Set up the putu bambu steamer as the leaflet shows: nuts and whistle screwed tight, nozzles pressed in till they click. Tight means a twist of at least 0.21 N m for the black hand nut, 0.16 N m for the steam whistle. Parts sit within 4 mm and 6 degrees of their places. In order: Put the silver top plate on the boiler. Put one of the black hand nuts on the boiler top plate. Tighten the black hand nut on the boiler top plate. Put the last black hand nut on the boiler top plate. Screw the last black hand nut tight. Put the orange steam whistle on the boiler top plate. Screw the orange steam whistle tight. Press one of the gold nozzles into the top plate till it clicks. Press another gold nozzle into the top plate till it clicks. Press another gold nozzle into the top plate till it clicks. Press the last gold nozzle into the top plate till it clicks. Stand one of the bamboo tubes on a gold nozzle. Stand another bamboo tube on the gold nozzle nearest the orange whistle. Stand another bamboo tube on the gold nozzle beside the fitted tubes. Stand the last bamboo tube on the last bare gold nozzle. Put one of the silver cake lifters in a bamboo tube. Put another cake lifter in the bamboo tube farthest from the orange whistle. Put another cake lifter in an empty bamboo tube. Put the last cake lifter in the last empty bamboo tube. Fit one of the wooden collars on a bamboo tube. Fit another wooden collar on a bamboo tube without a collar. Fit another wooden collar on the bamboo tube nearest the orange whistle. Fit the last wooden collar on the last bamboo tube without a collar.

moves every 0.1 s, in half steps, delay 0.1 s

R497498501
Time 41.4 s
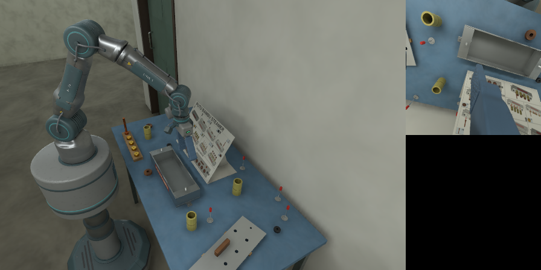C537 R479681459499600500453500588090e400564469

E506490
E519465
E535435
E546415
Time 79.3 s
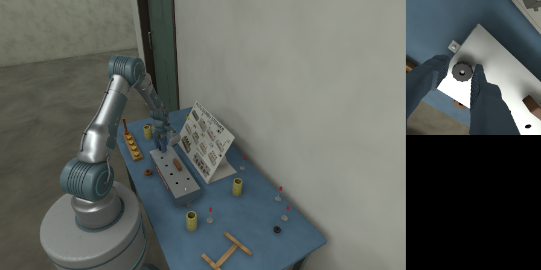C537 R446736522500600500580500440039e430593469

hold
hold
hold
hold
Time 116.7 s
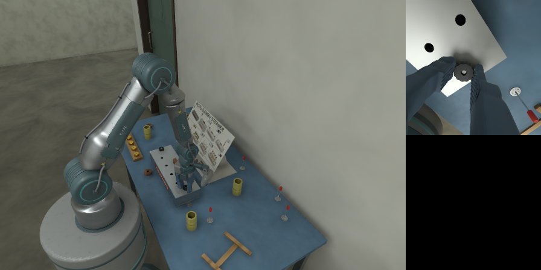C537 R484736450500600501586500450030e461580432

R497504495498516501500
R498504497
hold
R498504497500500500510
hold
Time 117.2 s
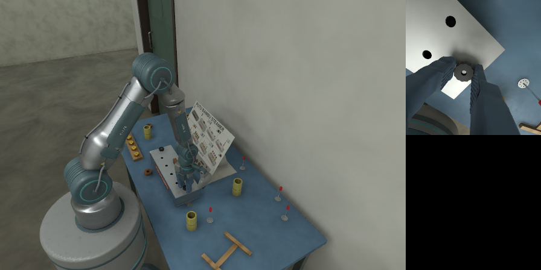C537 R484736449500600500579500439030e461580432

hold
hold
R499500498500496500500
R504498502500472500500
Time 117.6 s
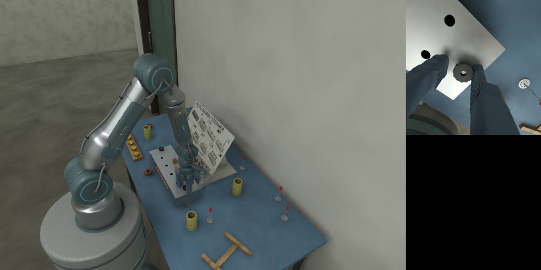C537 R484736449500600500580500439040e462580433

R510496503500444500500
R509496506499418498500
R506498513499402498500
R501498516500396500500
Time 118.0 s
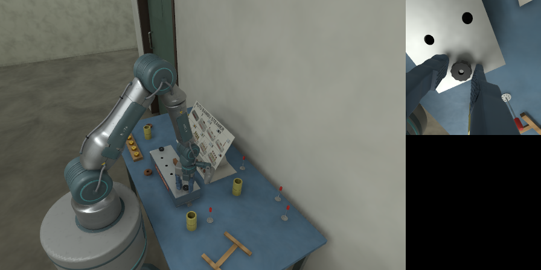C537 R486736450500600500598500482040e462581433

R497496516500394500500
R492496515500394500500
R489498513500396500500
R487498511502396501500
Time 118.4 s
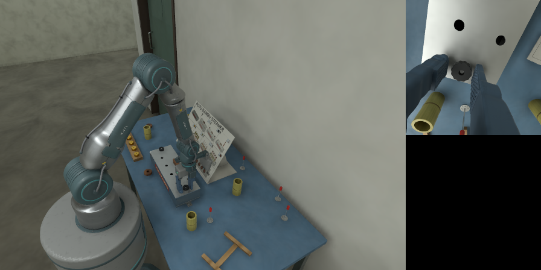C537 R485736454500600499582500557040e461581435

R487498510502394501500
R484496505502394499500
R481496503500396500500
R481496499500396500500
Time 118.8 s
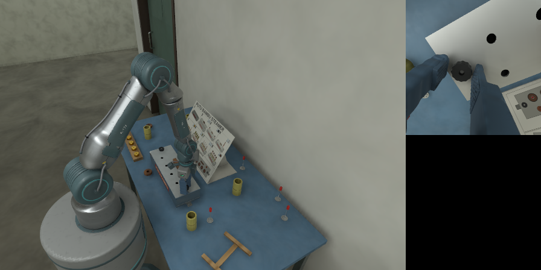C537 R482736456500600500517500598040e459581436

R484498497500394500500
R483498492500394500500
R482498490500396500500
R486498488500396500500
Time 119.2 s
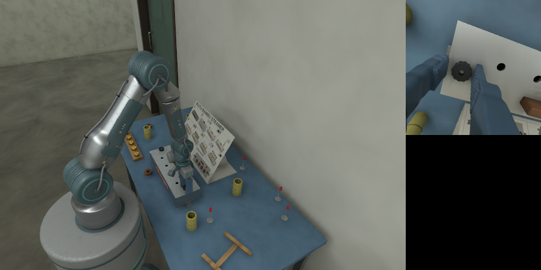C537 R479736455500600500443500582040e458580437

R489498485500394500500
R492498483500394500500
R495496480500396500500
R498496480500394500500
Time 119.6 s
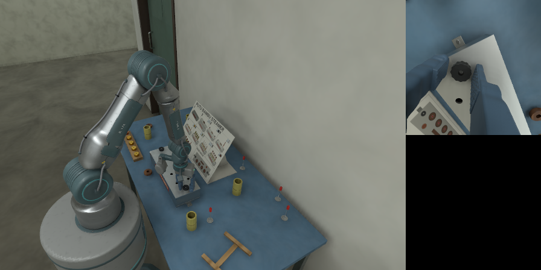C537 R477736453500600500402500517040e457579436

R501498482498394500500
R504498482498394500500
R508498484500396500500
R511496485500396500500
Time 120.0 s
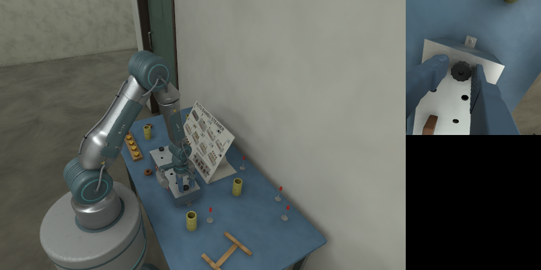C537 R477736449500600500418500442040e458579434

R512498489500396497500
R513498494499408498500
R510498497500428500460
R506496500500460500500
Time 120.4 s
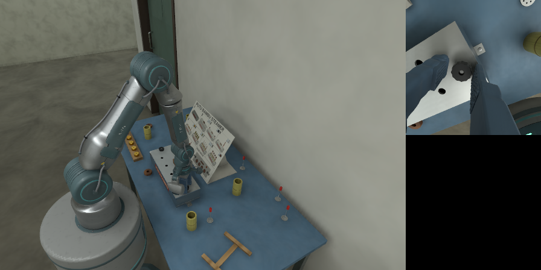C537 R480736447500600500476500403040e460579432

hold
hold
R496498497500500500500
hold
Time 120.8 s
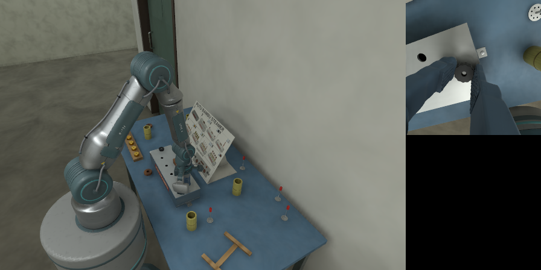C537 R481735448500600500487500401028e460579432

R495498495500504500500
R493498495502528500500
R490498497502558500500
R488498501500584500500
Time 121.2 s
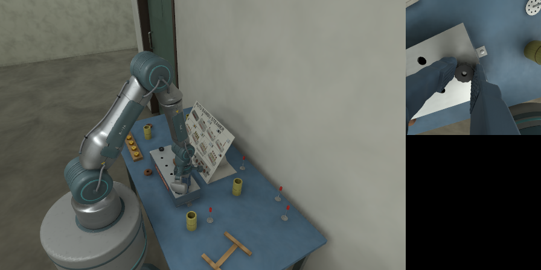C537 R480735448500600500474500404028e460579432

R486498503501598502500
R487498505503604501500
R488498507503606500500
R491498511502606501500
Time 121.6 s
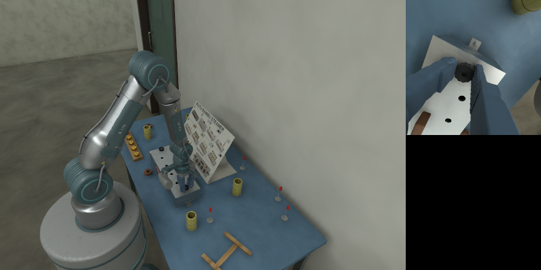C537 R478735450500600499416500445028e458579434

R494498512502606501500
R497498512502606501500
R499498512502606500500
R501498512502606500500
